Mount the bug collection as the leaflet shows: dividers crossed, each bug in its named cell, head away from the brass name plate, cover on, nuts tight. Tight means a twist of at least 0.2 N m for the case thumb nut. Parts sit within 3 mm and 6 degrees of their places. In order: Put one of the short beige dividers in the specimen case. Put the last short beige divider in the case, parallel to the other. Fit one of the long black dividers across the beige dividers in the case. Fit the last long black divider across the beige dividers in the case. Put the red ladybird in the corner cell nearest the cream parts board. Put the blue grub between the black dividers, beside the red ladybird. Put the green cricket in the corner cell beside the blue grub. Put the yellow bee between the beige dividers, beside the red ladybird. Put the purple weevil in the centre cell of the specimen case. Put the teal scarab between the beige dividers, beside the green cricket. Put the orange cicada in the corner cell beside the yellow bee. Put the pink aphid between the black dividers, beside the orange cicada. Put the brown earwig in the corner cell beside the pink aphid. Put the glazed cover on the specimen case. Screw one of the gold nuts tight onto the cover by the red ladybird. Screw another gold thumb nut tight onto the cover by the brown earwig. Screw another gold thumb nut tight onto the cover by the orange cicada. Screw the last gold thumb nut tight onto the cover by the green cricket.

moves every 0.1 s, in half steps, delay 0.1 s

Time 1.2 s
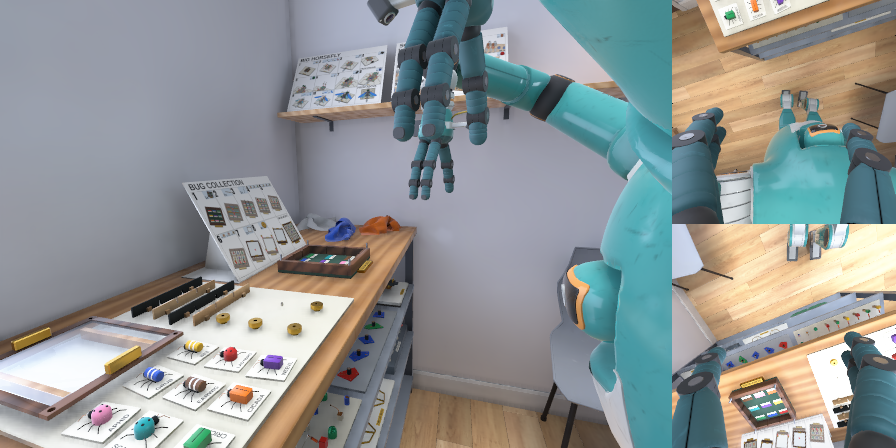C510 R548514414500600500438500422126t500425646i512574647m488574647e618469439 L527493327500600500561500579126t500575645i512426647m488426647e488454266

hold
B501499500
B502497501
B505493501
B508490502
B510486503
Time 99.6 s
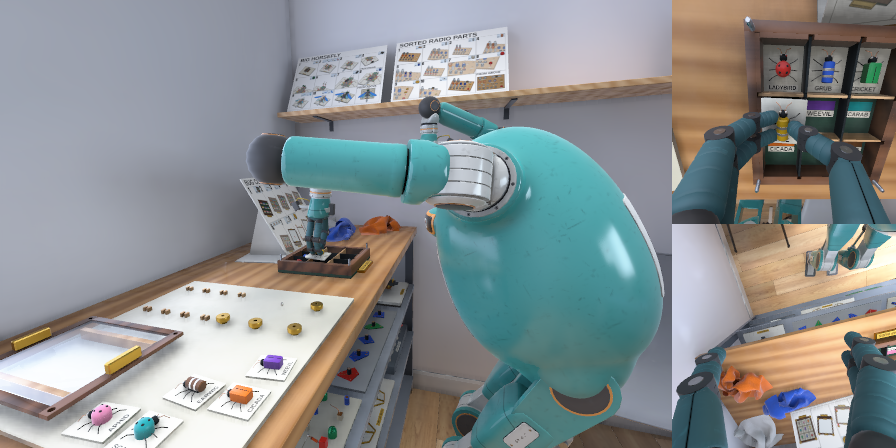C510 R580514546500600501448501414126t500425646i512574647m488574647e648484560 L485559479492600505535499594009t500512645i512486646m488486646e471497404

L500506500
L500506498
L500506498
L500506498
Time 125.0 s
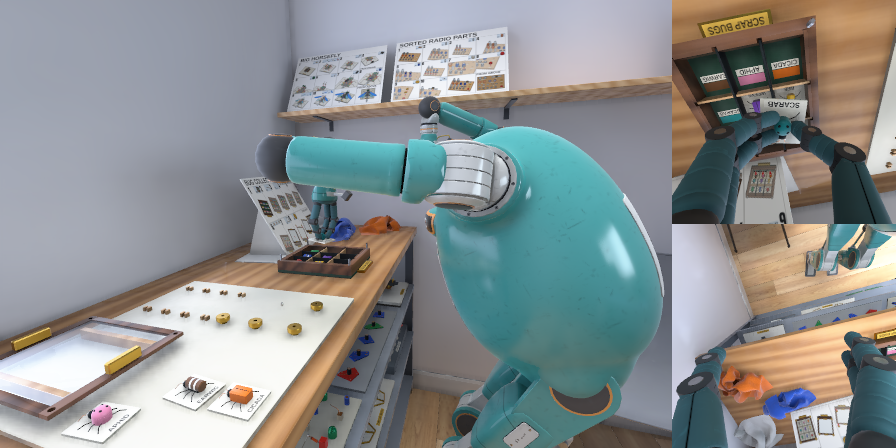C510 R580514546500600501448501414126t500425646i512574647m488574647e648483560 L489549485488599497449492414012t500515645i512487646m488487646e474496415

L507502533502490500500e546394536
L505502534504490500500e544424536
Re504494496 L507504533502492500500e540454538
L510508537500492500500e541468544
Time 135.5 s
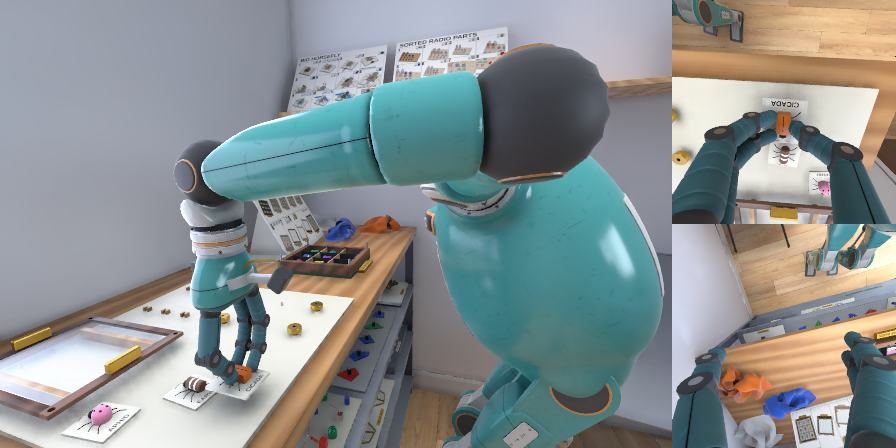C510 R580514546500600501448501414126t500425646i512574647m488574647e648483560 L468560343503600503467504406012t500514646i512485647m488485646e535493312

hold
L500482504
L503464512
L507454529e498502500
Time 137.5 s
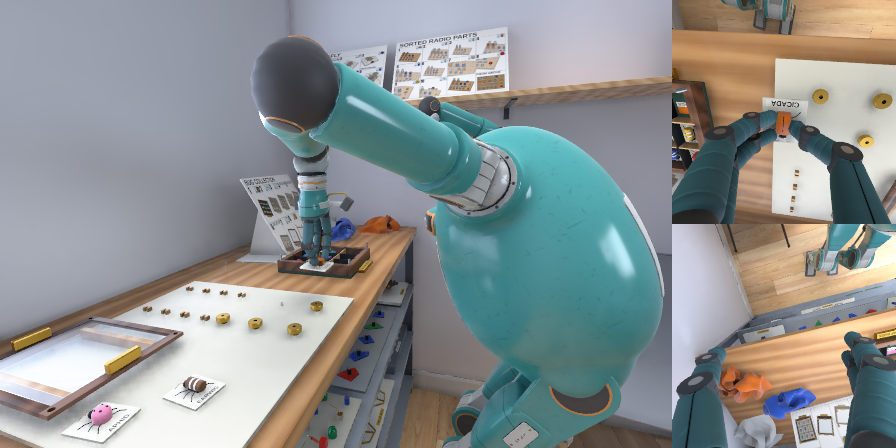C510 R580514546500600501448501414126t500425646i512574647m488574647e648483560 L488549423501600508468508406012t500514646i512485647m488485647e490479344

L516500559e480462564
L513500547502502500500e504426564
L511498545e519410566
L512498557502500502500e527404586
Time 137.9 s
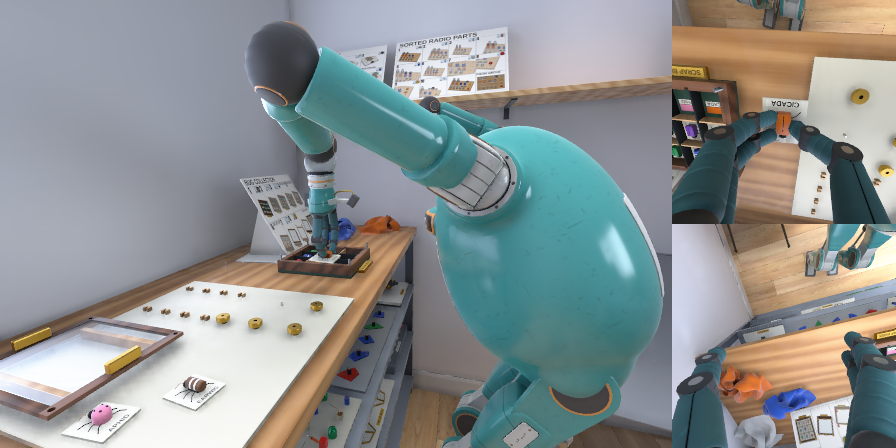C510 R580514546500600501448501414126t500425646i512574647m488574647e648483560 L492549439501600510468509406012t500514646i512485647m488485647e485469361

L518498581504498502500e534404617
L524500598e538418637
L526506604502500502500e536446637
L524516596e532472623
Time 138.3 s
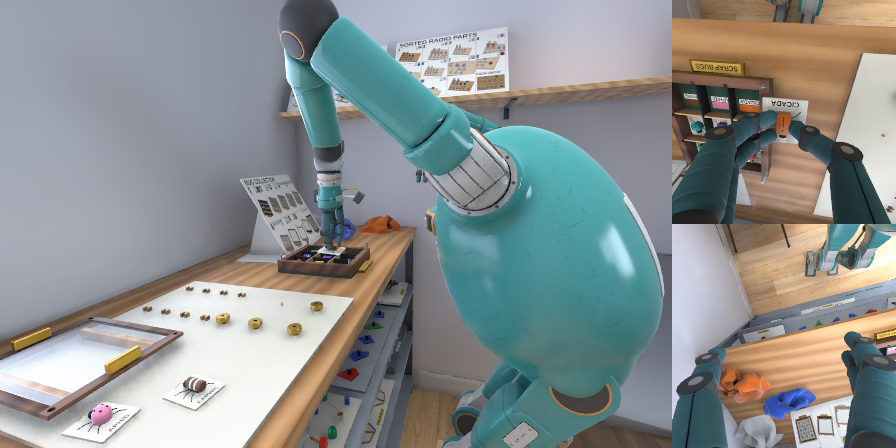C510 R580514546500600501448501414126t500425646i512574647m488574647e648483560 L496549457500599511468510406012t500514646i512485647m488485647e492449385

L520530576504500500500e529490606
L513538553e522500580
L507538527e514502555
L503530510
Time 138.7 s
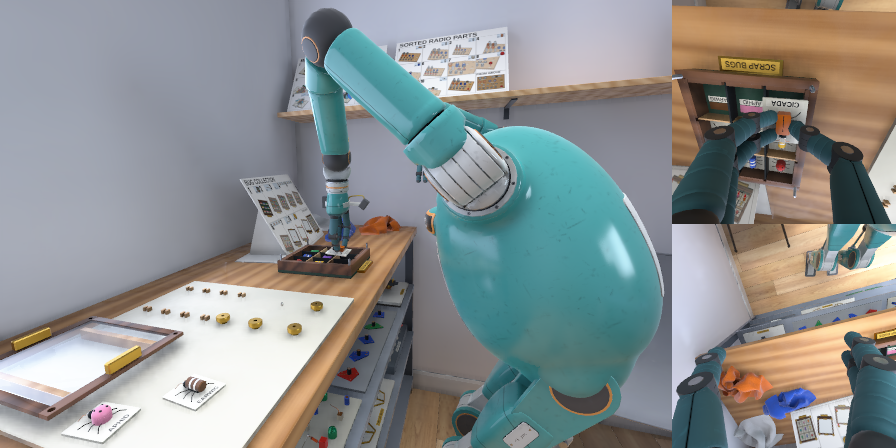C510 R580514546500600501448501414126t500425646i512574647m488574647e648483560 L500556472499599512468511406012t500514646i512485647m488485647e498446409

hold
hold
hold
L500500500500500502500
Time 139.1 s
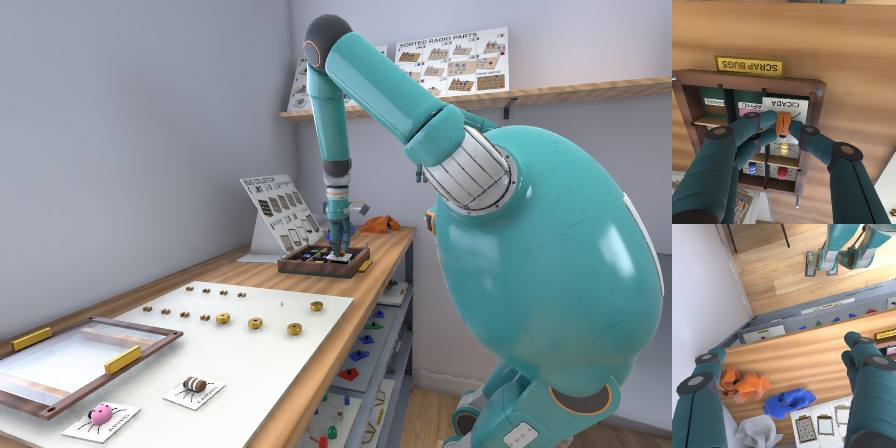C510 R580514546500600501448501414126t500425646i512574647m488574647e648483560 L500558473499599513468512406012t500514646i512485647m488485647e499446413

hold
hold
L500502500
L500504500500500498500
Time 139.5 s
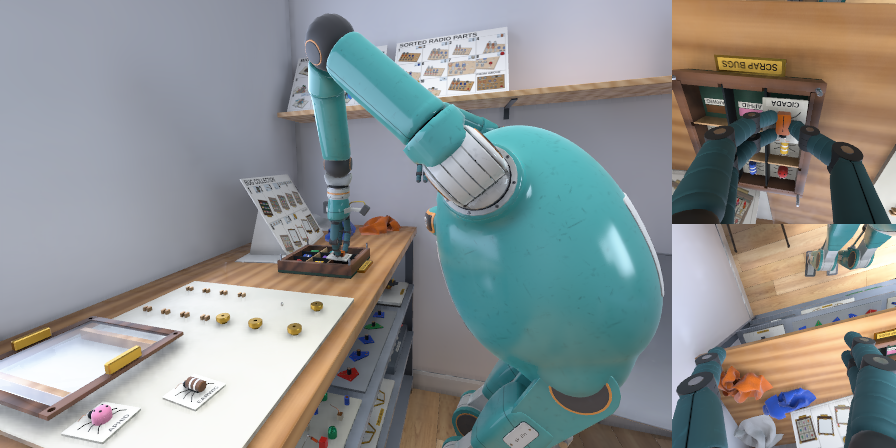C510 R580514546500600501448501414126t500425646i512574647m488574647e648483560 L500558473499599513468512406012t500514646i512485647m488485647e499446413

L500506500
L500506500
L500506500
L500506500
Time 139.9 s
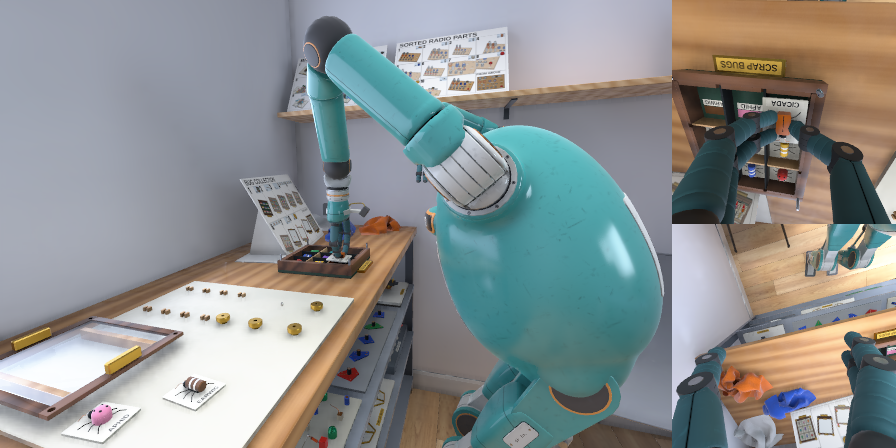C510 R580514546500600501448501414126t500425646i512574647m488574647e648483560 L500560473499599513468512406012t500514646i512485647m488485647e499447414

L500506498
L502508496
L502508496
L500506498
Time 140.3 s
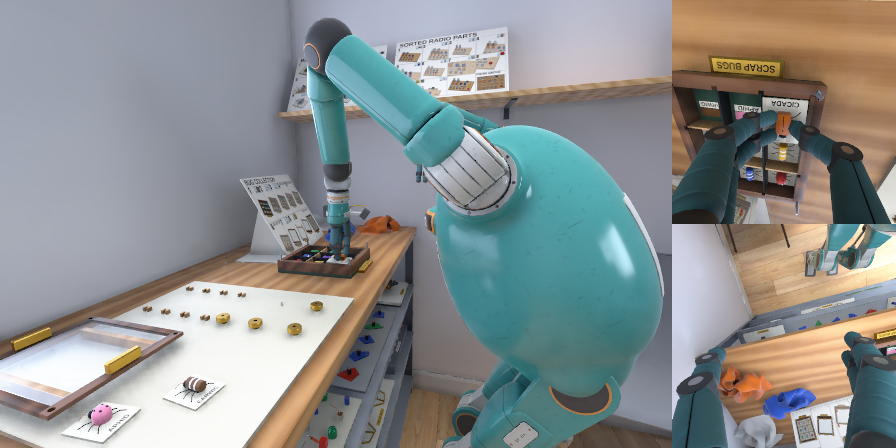C510 R580514546500600501448501414126t500425646i512574647m488574647e648483560 L500561472499599513468512406012t500514646i512485647m488485647e499447415

L500506500498500500500
L498508504492500497500
L498510504487500495500
L498510504487500495500
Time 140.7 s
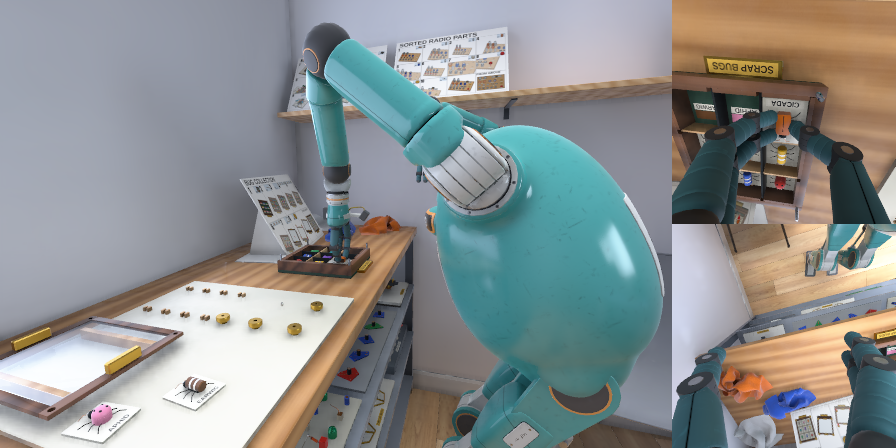C510 R580514546500600501448501414126t500425646i512574647m488574647e648483560 L500563472501600509468508405012t500514646i512485647m488485647e498449416

L498508504491500495500
L500510502
L500510500
L500510500
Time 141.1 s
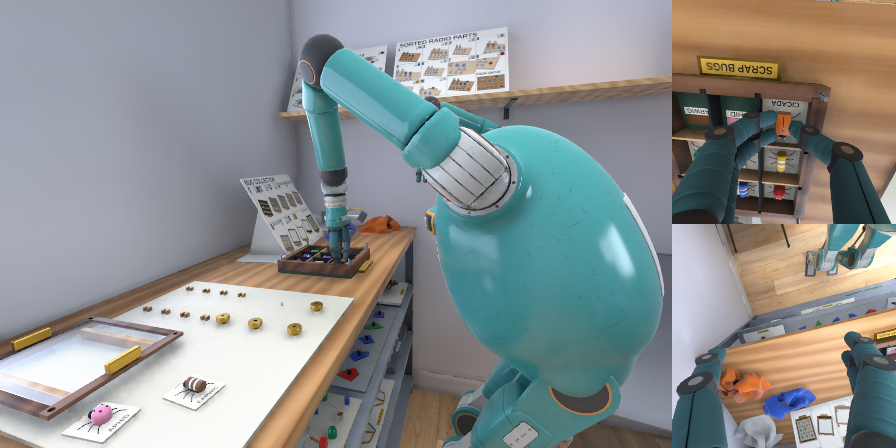C510 R580514546500600501448501414126t500425646i512574647m488574647e648483560 L500565473504600504469505405012t500514646i512485647m488485647e495452419

L500510500
L500510500
L500510500t500492497i500508496
L500500500
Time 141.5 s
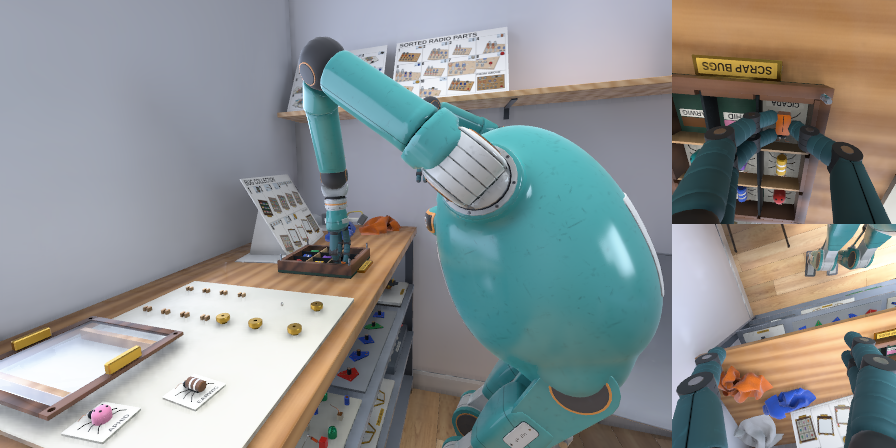C510 R580514546500600501448501414126t500425646i512574647m488574647e648483560 L500566473503600504468505405011t500513645i512485647m488485647e495453420

hold
hold
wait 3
L500500498t500494498i500505498m500505498
L500498498t500498500i500502500m500501500
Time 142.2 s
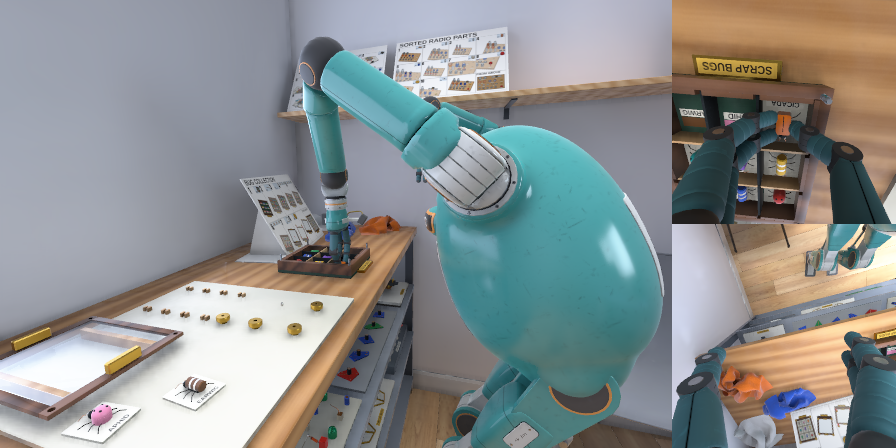C510 R580514546500600501448501414126t500425646i512574647m488574647e648483560 L500566473503600504469504405011t500513645i512485646m488485647e495453420

L500496500t500501500i500499500m500499500
L500490500t500503500i500498500m500498500
L498476498t500504500i500497500m500497500
L497460494t500505500i500496500m500496500
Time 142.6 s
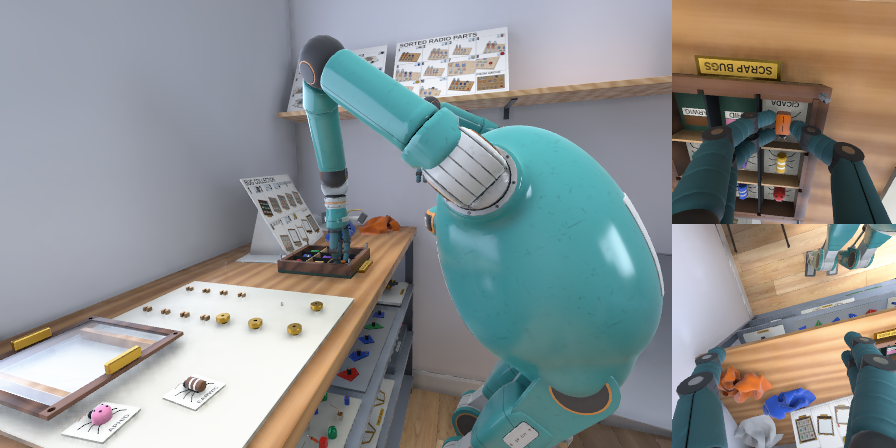C510 R580514546500600501448501414126t500425646i512574647m488574647e648483560 L500565473503600504469505405016t500516646i512483647m488483647e496452419

L492444483t500508500i500494500m500495500
L482434466498500500500i500496500
L472444444e490484417
L462462425498498500500e469510395
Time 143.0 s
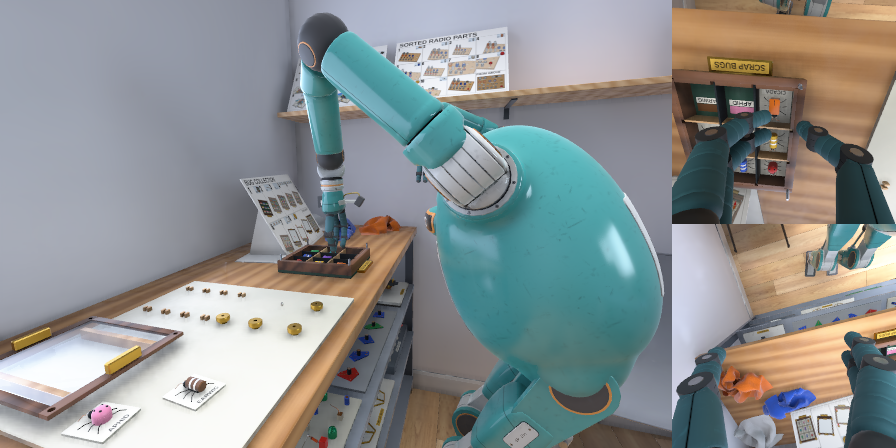C510 R580514546500600501448501414126t500425646i512574647m488574647e648483560 L497552467503600503469504405028t500523646i512478647m488478647e496447409

L455482412e458534380
L450494402498498500500e459550373
L450500400e467562373
L450500402498498502500e480570377
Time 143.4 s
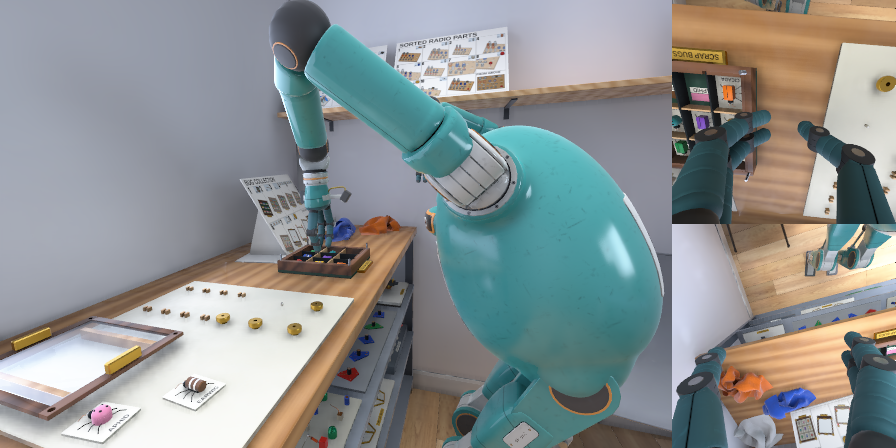C510 R580514546500600501448500414126t500425646i512574647m488574647e648483560 L487548448503600503470504405030t500524646i512478647m488478647e489453384

L450502402e494572380
L448500401498498502500e511564388
L448500401
L450500402498498500500
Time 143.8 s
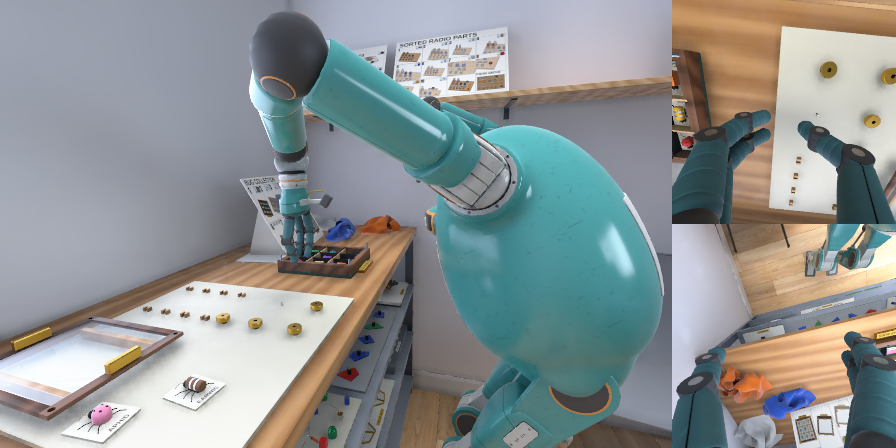C510 R580514546500600501448501414126t500425646i512574647m488574647e648483559 L476549426502600503471503404030t500524646i512478647m488478647e487468357

L450500402496498500500
L450500400496498502500
L450502400
L450500402
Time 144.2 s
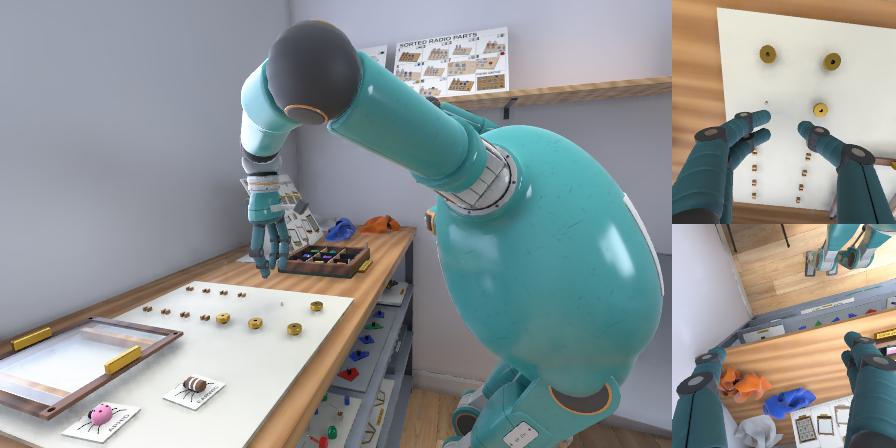C510 R580514546500600501448500414126t500425646i512574647m488574647e648483559 L465549404501600501472502404030t500524646i512478647m488478647e495478339

L448500403498498502500
L448500403
L450500402498498500500
L450500402496498500500
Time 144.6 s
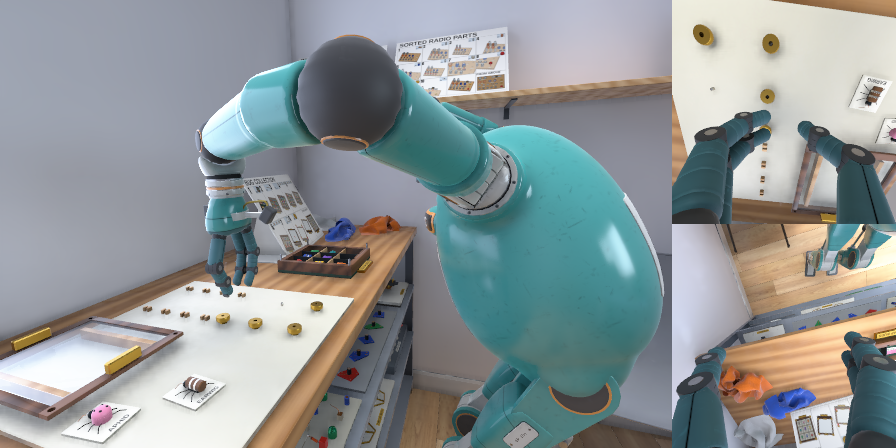C510 R580514546500600501448501414126t500425646i512574647m488574647e648483559 L454549383501600501473501404030t500524646i512478647m488478647e504485328

L450502402496498502500
L450500402498498502500
L450500400498498502500e505510493
L448502403498498502500e500508498
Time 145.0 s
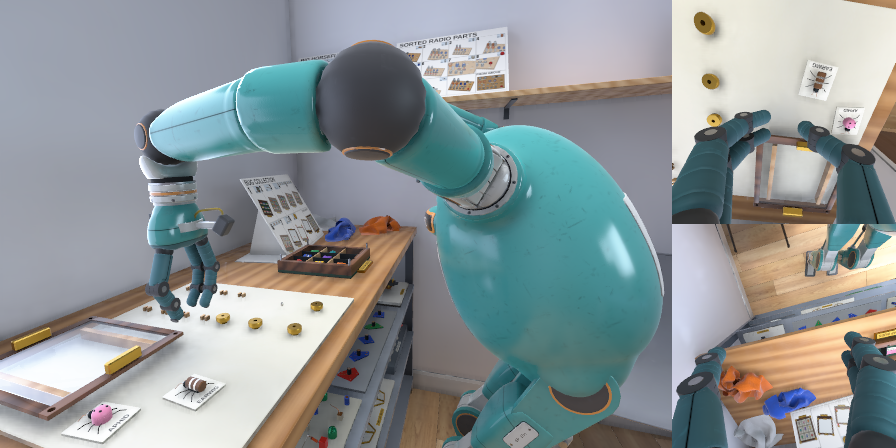C510 R580514546500600501448501414126t500425646i512574647m488574647e648483560 L443549361501600500475500403030t500524646i512478647m488478647e508488325

L448506405498498502500
L452512406
L460528424496498502500
L470540445
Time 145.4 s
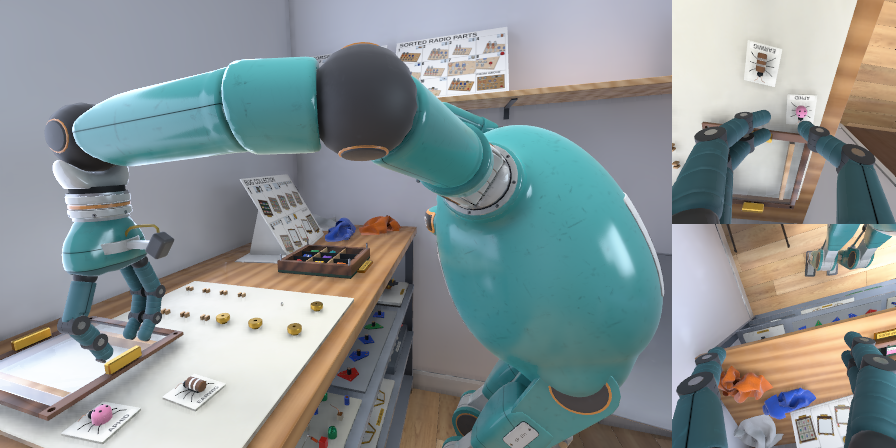C510 R580514546500600501448501414126t500425646i512574647m488574647e648483559 L433551340500600499476500403030t500524646i512478647m488478647e506488326

L483542470
L493536487
L498520496
hold
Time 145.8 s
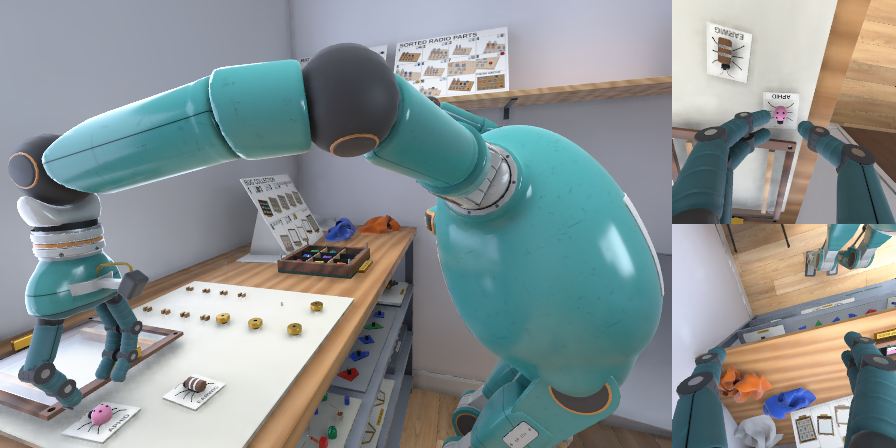C510 R580514546500600501448501414126t500425646i512574647m488574647e648483559 L430559334500600498477498403030t500524646i512478647m488478647e503487328

hold
Re492514505 L500514502t500497500i500503500m500503500e498516500
L500530502500498498500t500496499i500503499m500504499e494516505
L500536500t500497500i500503500m500503500
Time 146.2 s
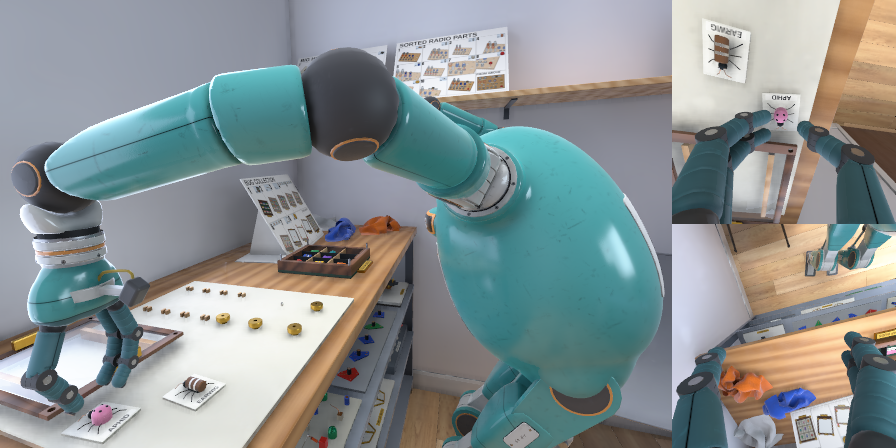C510 R580515546500600501448501414126t500425646i512574647m488574647e648484560 L430562334500600498477498403027t500523646i512479647m488479647e503487328

L498532502t500497499m500503499
L500528502t500499500m500500501
L500518500m500499500
Lt500501500m500499500
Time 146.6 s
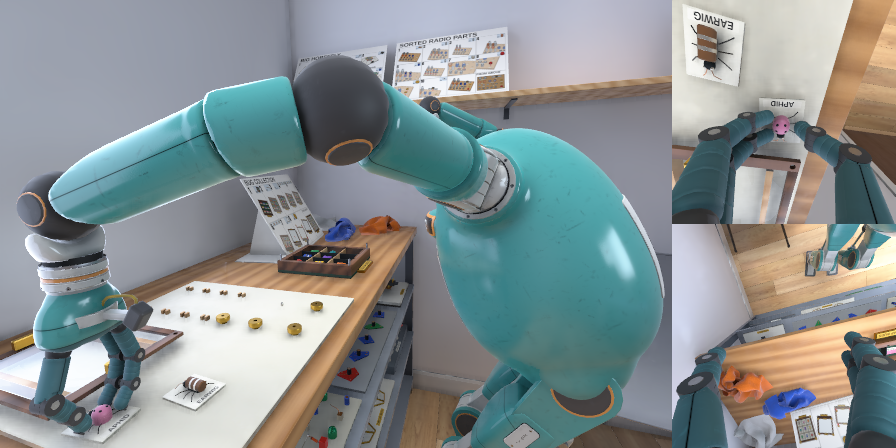C510 R580514546500600501448501414126t500425646i512574647m488574647e647485560 L430568334500600498477498403022t500520645i512481647m488481647e501488330

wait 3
Lt500497500i500504500m500504500
Lt500496500i500505500m500505500
L500502500t500496500i500505500
Lt500496500i500505500m500505500
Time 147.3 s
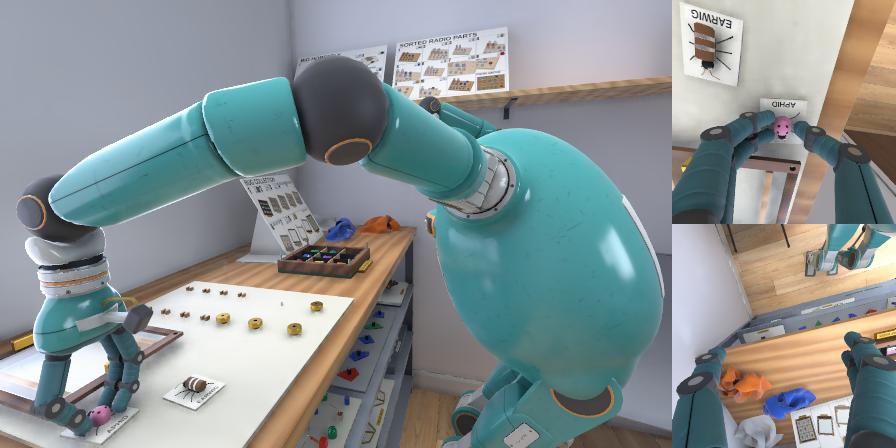C510 R580514546500600501448501414126t500425646i512574647m488574647e647485560 L430568334500600498477498403018t500519645i512483647m488483647e501488330

Lt500499500i500501500m500501500
Lt500497499i500502499m500502499
Lt500495497i500503498m500503498
Lt500495498
Lt500494498i500504499m500504499
Lt500495499
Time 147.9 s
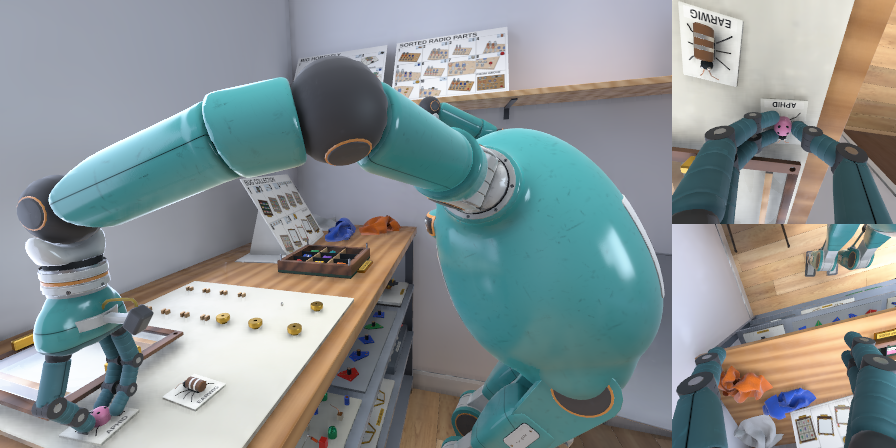C510 R580514546500600501448501414126t500425646i512574647m488574647e647485560 L430568334500600498477498403012t500516645i512487646m488487646e501488330

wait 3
L500498500
L500492500
L500482500
L500474500
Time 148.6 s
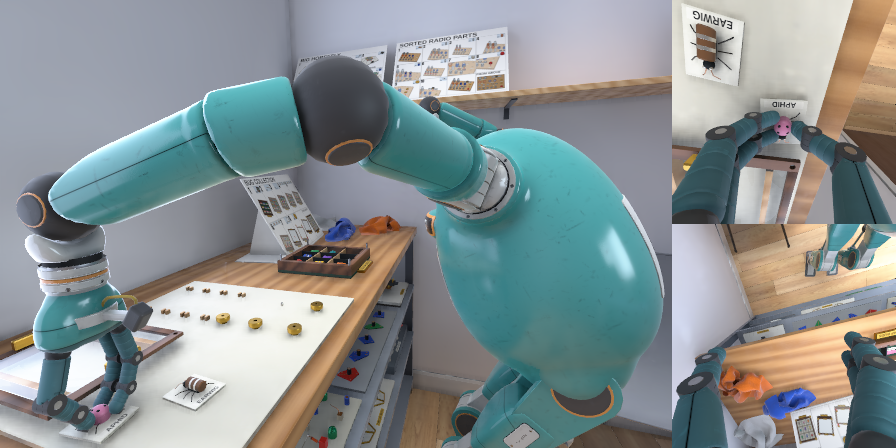C510 R580514546500600501448501415126t500425646i512574647m488574647e647485560 L430567334500600498477498403012t500516645i512487646m488487646e501488330

L500472500
L500474500500500498500
hold
L500496500
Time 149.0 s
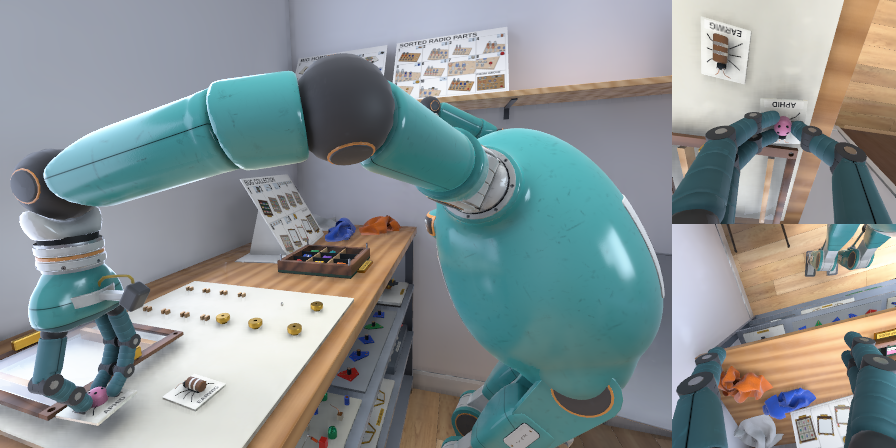C510 R580514546500600501448501415126t500425646i512574647m488574647e647485560 L430562334501600498477498403012t500516645i512487646m488487646e502488329

hold
hold
L500482502
L503462508
L513450525
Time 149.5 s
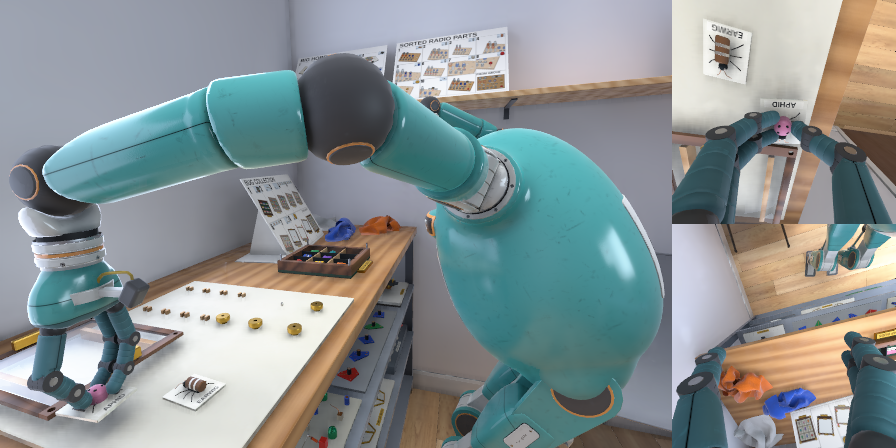C510 R580514546500600501448501415126t500425646i512574647m488574647e647485560 L430561334501600498477498403012t500516645i512487646m488487646e502488329

L522450542502502502500
L535460567
L543476584502502500500
L548490596504502500500
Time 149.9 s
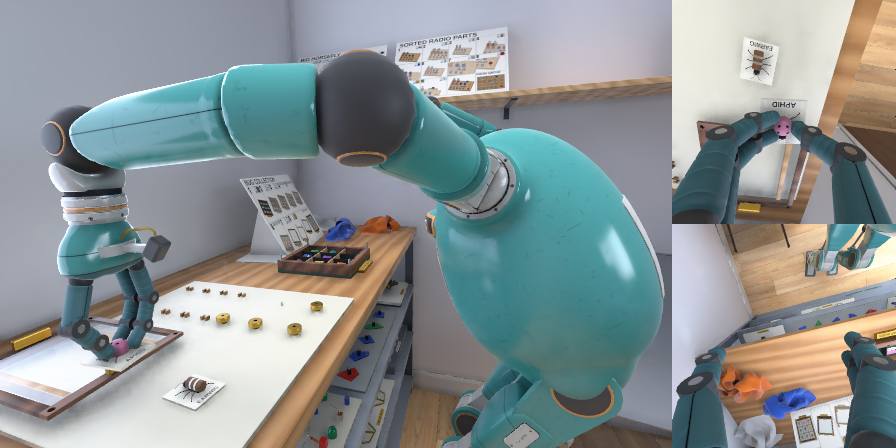C510 R580514546500600501448501414126t500425646i512574647m488574647e647485560 L434550344500600499477499403012t500516645i512487646m488487646e507489325

L548498598
L550500598504502500500
L550500600
L550500600504502500500
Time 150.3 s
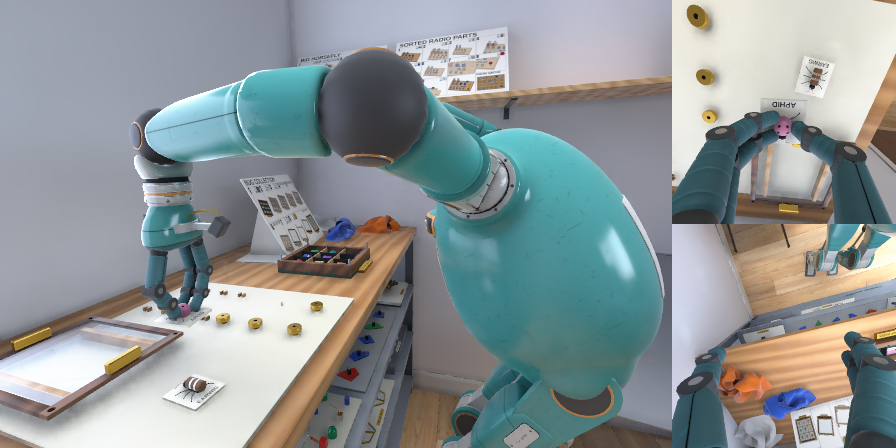C510 R580514546500600501448501415126t500425646i512574647m488574647e647485560 L445549365499600501475500403012t500516645i512487646m488487646e508489324

L548500598
L548500598504502500500
L548500598504502500500
L550500598504502500500
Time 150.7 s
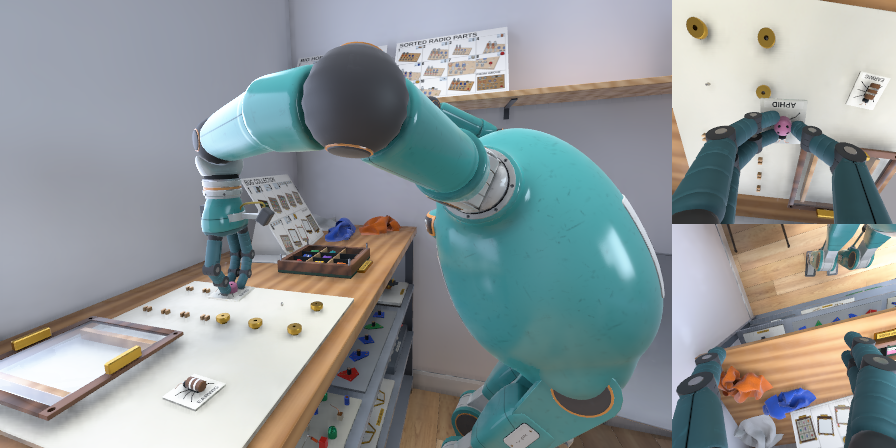C510 R580514546500600501448501415126t500425646i512574647m488574647e647485560 L455549387499600502474502403012t500516645i512487646m488487646e504487328

L550500600504502500500
L550500598504502500500e461474548
L548500598504502500500
L548498598504502500500
